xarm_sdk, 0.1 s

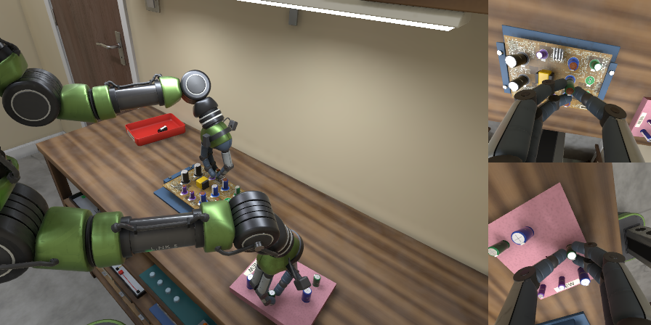R 381 -401 823, -5 2 -100, -96 26 6, 6, tips 0 -12 146, 12 11 147, -12 10 147. L 528 -80 892, 0 5 -100, 6 -100 -5, 3, tips 0 13 146, 12 -12 147, -12 -3 145. Base. Camera 38 -633 1415, 61 56 -56, 68 -73 1
right.set_servo_cartesian([381.2, -400.9, 823.1, 176.7, 0.4, -105.4])
right.set_gripper_position(40)
right.move_thumb(0.0, -12.1, 145.8)
right.move_index(11.5, 11.5, 146.5)
right.move_middle(-11.5, 10.4, 147.0)
left.set_servo_cartesian([527.7, -80.1, 891.7, -177.2, -0.4, 3.7])
left.set_gripper_position(20)
left.move_thumb(0.0, 12.5, 145.6)
left.move_index(11.5, -12.2, 147.2)
left.move_middle(-11.5, -3.0, 144.7)
base.move(0.0, 0.0, 0.0)

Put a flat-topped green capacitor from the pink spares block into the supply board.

right.set_servo_cartesian([381.5, -400.5, 825.1, 176.7, 0.4, -105.4])
right.set_gripper_position(0)
right.move_thumb(0.0, 0.6, 140.2)
right.move_index(11.5, 3.9, 143.5)
right.move_middle(-11.5, 2.9, 143.0)
left.set_servo_cartesian([538.5, -1.0, 893.5, -177.2, -0.3, 11.0])
left.set_gripper_position(0)
left.move_thumb(0.0, 7.4, 144.0)
left.move_index(11.5, -2.9, 143.1)
base.move(0.1, -0.1, 0.0)
